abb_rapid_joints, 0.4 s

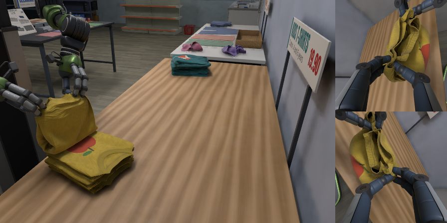R joints -1 -31 118 31 -84 -10, 357 -98 199, 68 46 -57, 72 -24 65, 0, tips 0 -3 143, 12 10 146, -12 10 146. L joints -22 -30 118 27 -73 11, 355 33 199, 69 -44 -57, -71 -26 -66, 1, tips 0 9 143, 12 -8 147, -12 -10 146. Torso joints 828. Base. Camera 983 -423 504, -48 75 -45, 84 54 0
T_ROB_R: MoveAbsJ [-0.9,-31.4,118.3,30.7,-83.5,-10.2], vmax, fine, tool0;
T_ROB_R: g_MoveTo 0.0;
T_ROB_R: Set_thumb [0.0,-3.2,142.9];
T_ROB_R: Set_index [11.5,9.8,145.7];
T_ROB_R: Set_middle [-11.5,9.6,146.0];
T_ROB_L: MoveAbsJ [-22.4,-30.2,117.6,27.5,-72.6,10.5], vmax, fine, tool0;
T_ROB_L: g_MoveTo 0.5;
T_ROB_L: Set_thumb [0.0,8.7,143.2];
T_ROB_L: Set_index [11.5,-7.6,146.7];
T_ROB_L: Set_middle [-11.5,-10.2,145.8];
Set_torso [827.7];
Set_base [0.0,0.0,0.0];

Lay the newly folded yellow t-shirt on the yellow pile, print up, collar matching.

T_ROB_R: MoveAbsJ [2.3,-21.7,108.8,37.8,-90.6,-4.3], vmax, fine, tool0;
T_ROB_R: g_MoveTo 0.5;
T_ROB_R: Set_thumb [0.0,23.5,124.1];
T_ROB_R: Set_index [11.5,-15.3,132.7];
T_ROB_R: Set_middle [-11.5,-16.1,132.1];
T_ROB_L: MoveAbsJ [-12.5,-21.8,108.8,37.8,-80.5,8.9], vmax, fine, tool0;
T_ROB_L: g_MoveTo 0.0;
T_ROB_L: Set_thumb [0.0,-19.4,125.2];
T_ROB_L: Set_index [11.5,19.0,131.7];
T_ROB_L: Set_middle [-11.5,14.4,133.3];
Set_base [0.0,-0.1,0.0];
